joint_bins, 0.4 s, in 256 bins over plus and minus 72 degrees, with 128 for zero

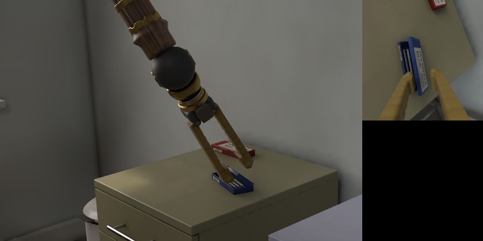R joints 8 44 105 70 26 -9, 982 1 60, 38 37 -85, 78 36 51, 35. Camera 1046 -1407 555, -13 96 -25, 99 12 -5

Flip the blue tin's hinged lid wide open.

132 129 138 184 141 66 65
